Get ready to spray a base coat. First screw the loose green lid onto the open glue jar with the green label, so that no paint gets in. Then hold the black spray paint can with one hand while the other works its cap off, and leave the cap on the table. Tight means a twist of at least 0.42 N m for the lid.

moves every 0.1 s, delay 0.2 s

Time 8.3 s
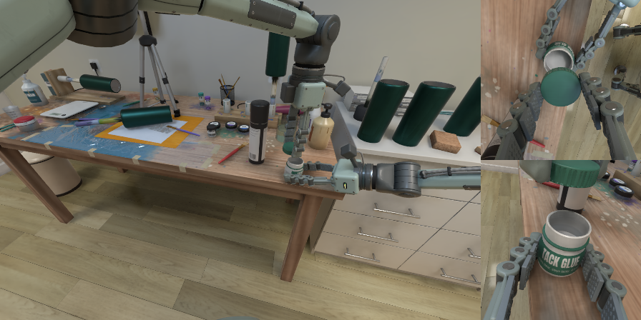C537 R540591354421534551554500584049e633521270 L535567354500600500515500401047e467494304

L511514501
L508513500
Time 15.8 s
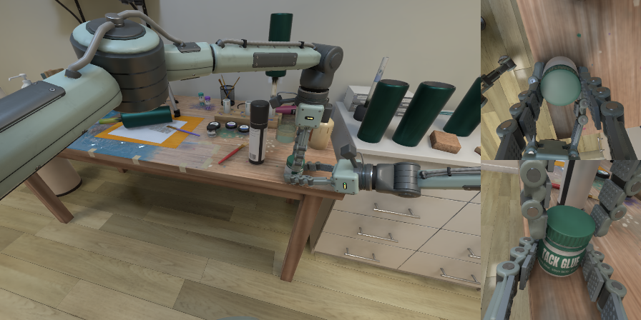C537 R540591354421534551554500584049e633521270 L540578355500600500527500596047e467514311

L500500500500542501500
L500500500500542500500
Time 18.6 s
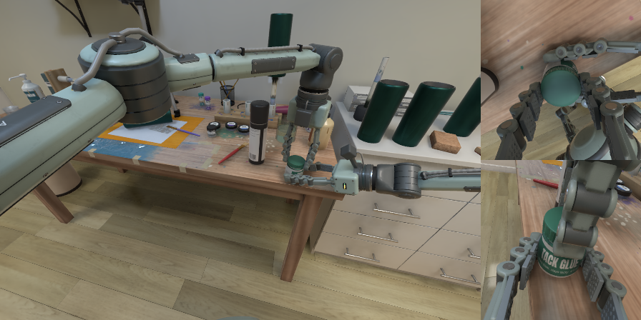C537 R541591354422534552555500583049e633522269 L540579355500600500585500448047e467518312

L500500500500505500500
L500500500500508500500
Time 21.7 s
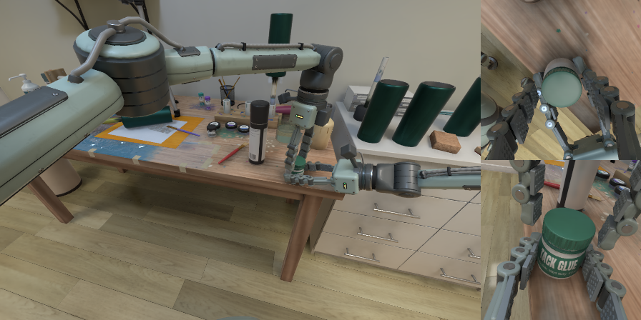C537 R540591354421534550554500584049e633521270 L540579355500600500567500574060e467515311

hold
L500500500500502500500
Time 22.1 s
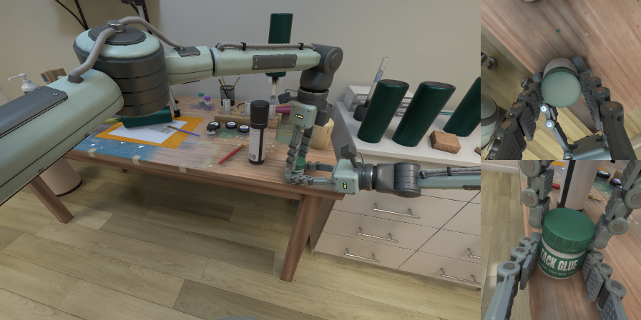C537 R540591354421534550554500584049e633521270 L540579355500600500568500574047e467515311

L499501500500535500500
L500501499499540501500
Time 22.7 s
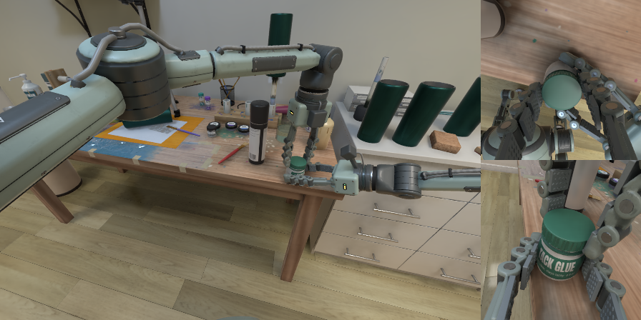C537 R540591354421534551554500584048e633521269 L540579355500600500598500521047e467516311

hold
L499500498499503501490
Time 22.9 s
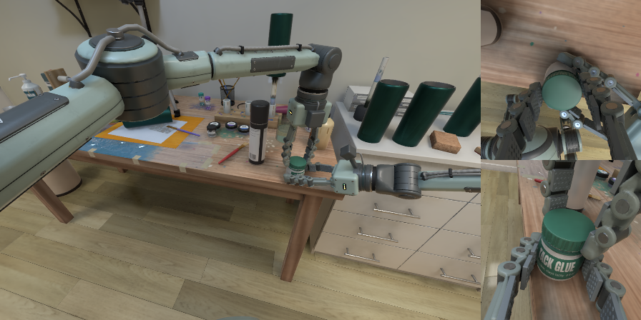C537 R540591354422534552555500584048e634522269 L540579355501600501599499515047e467517312

Le501497499
hold
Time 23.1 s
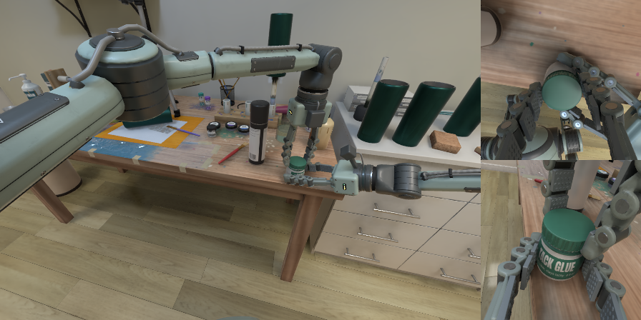C537 R540591354422534552555500584048e634522269 L540579355500600501599499515047e467517312

hold
hold
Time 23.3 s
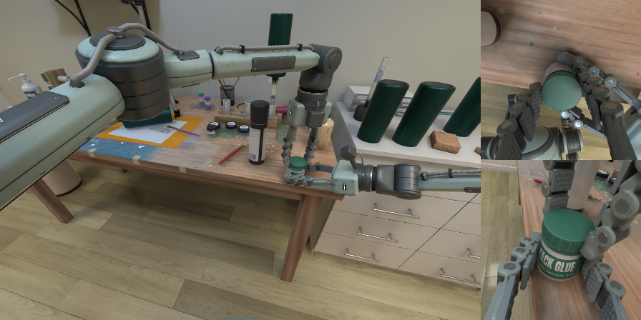C537 R540591354422534552555500584048e634522269 L540579355500600500599500515047e467516311

hold
hold
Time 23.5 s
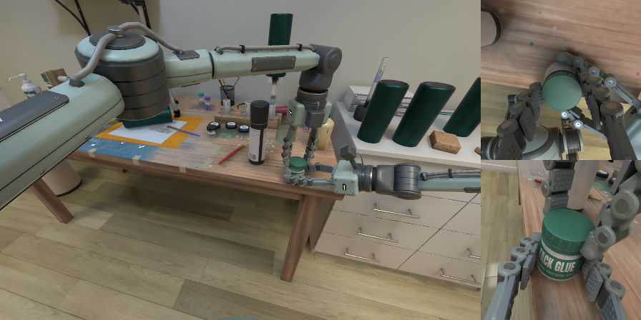C537 R540591354422534552555500584048e634522269 L540579355500600500599500515047e467516311

L499500498500505501500
L499500498500507501500
L499500499499506501500
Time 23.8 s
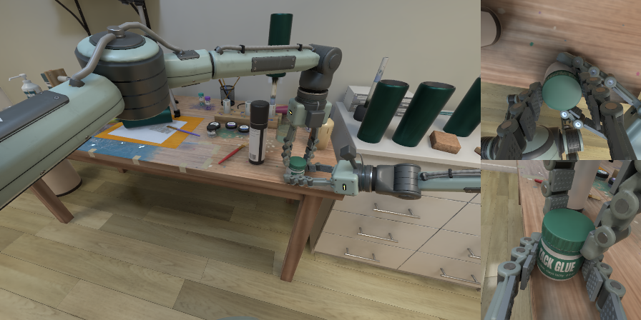C537 R540591354422534552555500584048e634522269 L540579355500600500599500515047e467516311

hold
hold
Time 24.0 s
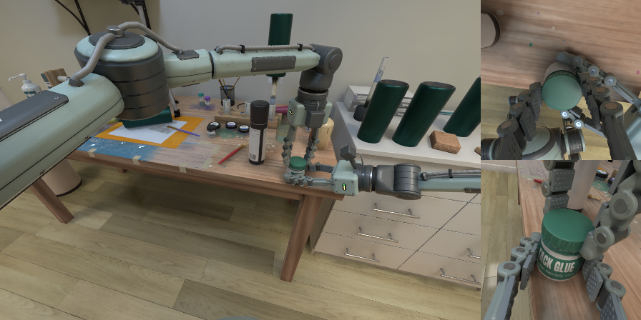C537 R540591354422534552555500583048e634522269 L540579355500600501599499512047e467516311

hold
L499500498500503501517
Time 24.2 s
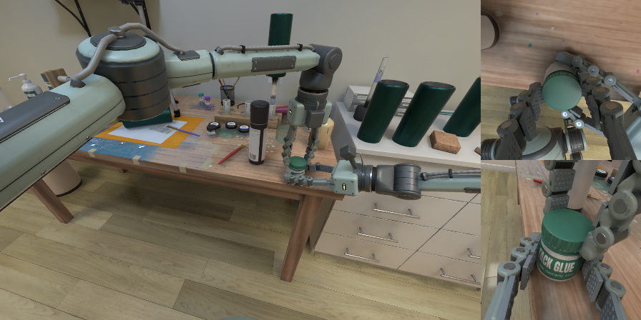C537 R540591354422534552556500583048e634522269 L540579355500600500599500511047e467516311

hold
hold
hold
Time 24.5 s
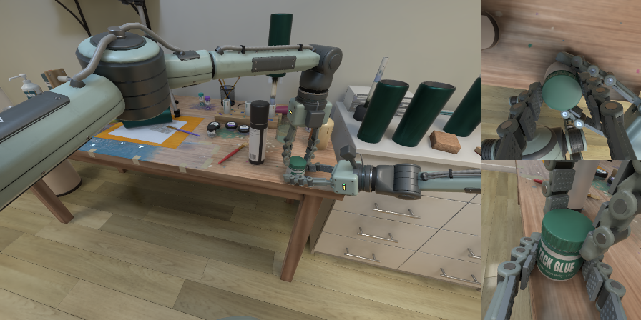C537 R540591354422534552556500583048e634522269 L540579355500600501599499511047e467516311

hold
hold
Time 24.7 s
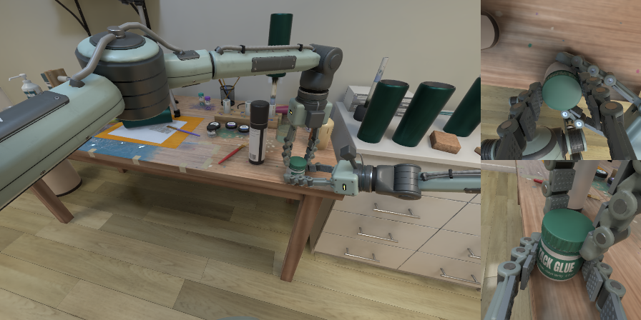C537 R540591354422534552555500583048e634522269 L540579355500600501599499511047e467516311

hold
L500500500
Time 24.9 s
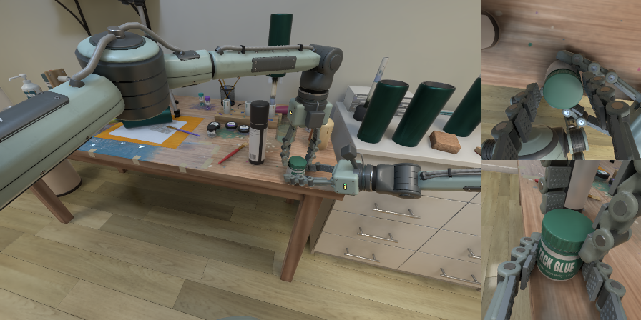C537 R540591354421534551554500584048e633521270 L540579355500600500600500509060e467516312

R500500500500500500531 L500497500500501500513
L500490500
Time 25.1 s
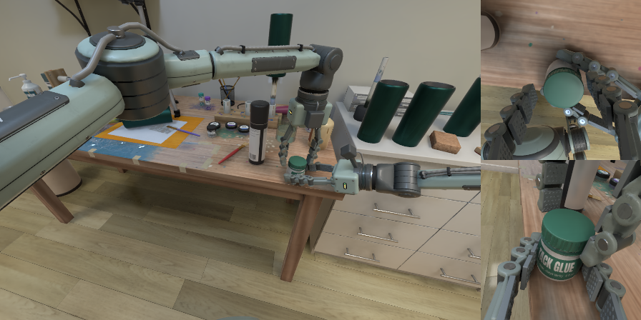C537 R540591354421534550554500584048e633521270 L540579355500600500600500508064e467516311

L499477501
L497463502
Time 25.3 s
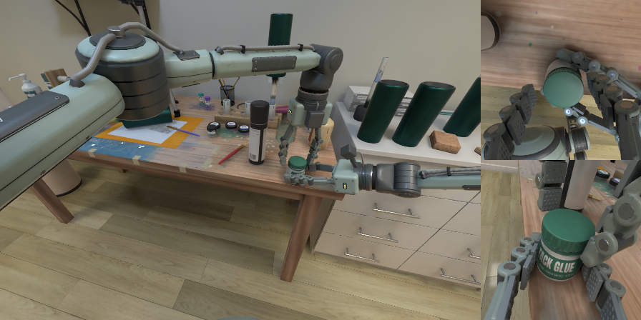C537 R540591354421534550554500584048e633521270 L540578355500600500600500508069e467516311

L494453505e503477494
L490448508e504474492
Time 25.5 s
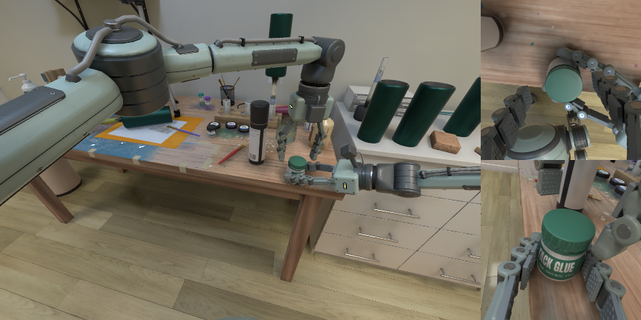C537 R540591354421534550554500584048e633521270 L540574355500600500600500508077e467514311

R500496500 L487446510e505475491
R500491499 L484447512e508478491
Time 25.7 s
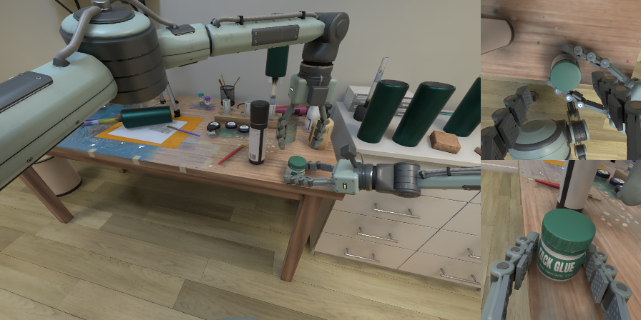C537 R540591354421534550554500584062e633521270 L538563356500600500600500508077e467509310

R500482499501499501500 L480451516e510481490
R500470500501498501500 L474458520
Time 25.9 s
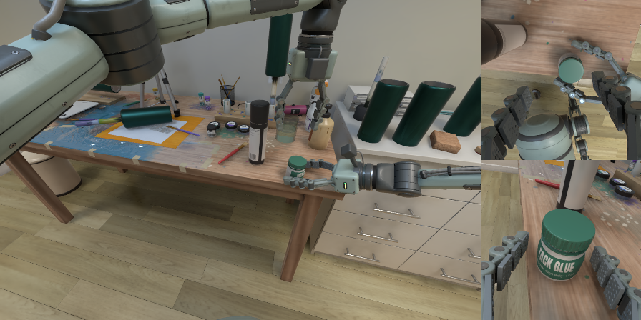C537 R540590354421534550554500584079e633520270 L536551358500600500600500507077e468503308

R497461505501497502500 L469471524
R491456511501497503500 L465487528500499500500
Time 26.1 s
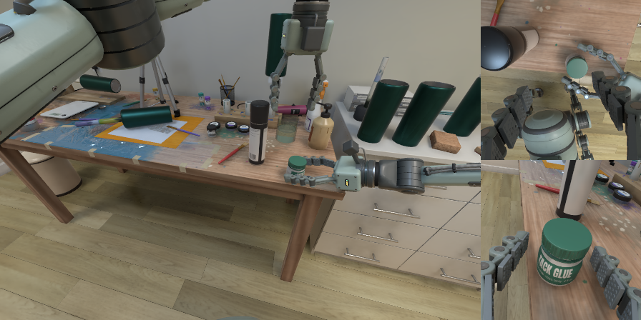C537 R540587354420533550553500585079e633518268 L531540362500600500600500507077e470499306

R486461517501496503503 L469499526
R483471523502496503500 L478501518
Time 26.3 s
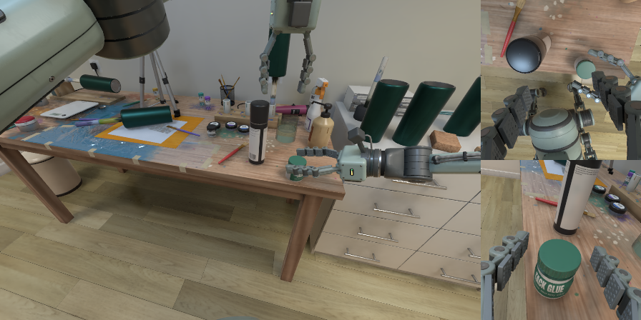C537 R540578355419532549551500586079e633513268 L524533367500600500600500507077e473497304

R484481522502497503500 L488500510
R489490515501498502500
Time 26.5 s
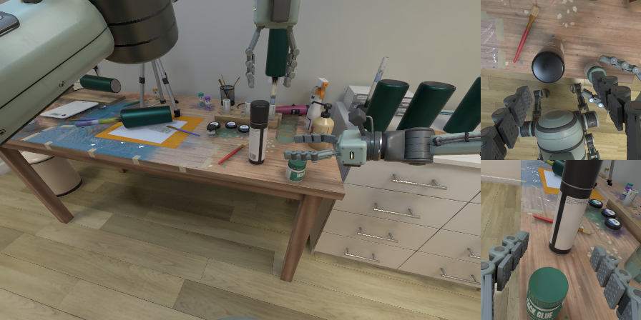C537 R537569359417530547549500587079e630508270 L517532372501600499600499508077e475498304

R493495508501499502500 L500501501
hold
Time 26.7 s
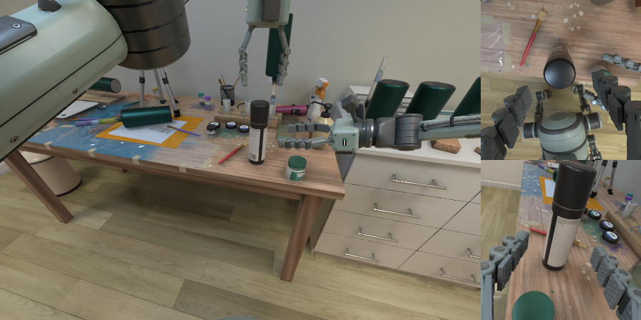C537 R533565364415527545547500588079e627506275 L514532375501600499600499508077e478499303

hold
hold
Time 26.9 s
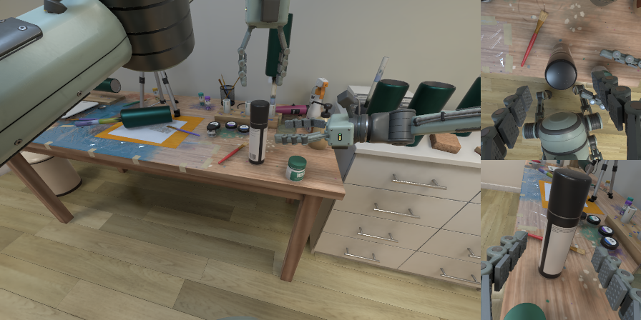C537 R532563366414526544545500589082e626506277 L514532375501600500600500508077e479500303

hold
L500500500
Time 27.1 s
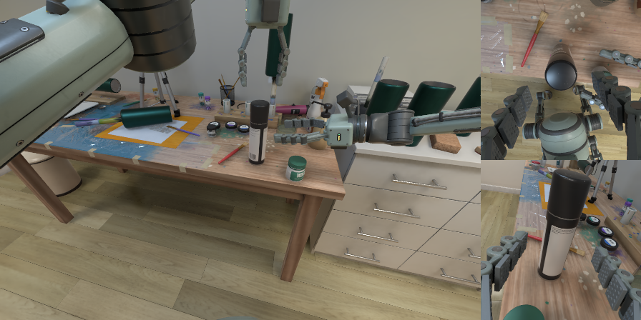C537 R532563366414526544546500589082e626506277 L514532375500600500600500508077e479500303

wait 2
R495502502 L500506500
R489505505 L500513500
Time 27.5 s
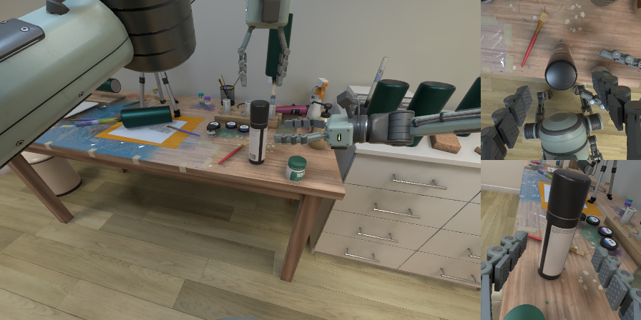C537 R532563366414526544546500589082e626506277 L514532375500600500600500508077e479500303

R480510510 L499524499
R474513513e483506526 L501532497
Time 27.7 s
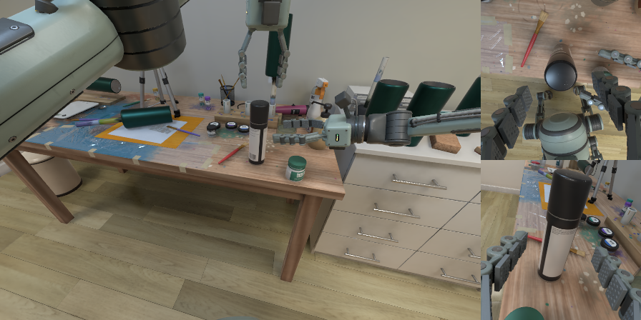C537 R530564366414526544546500589082e625507278 L514534375500600500600500508077e476500304

R473512513e481502525 L500532498
R476509511e484504520 L500527499e486508507
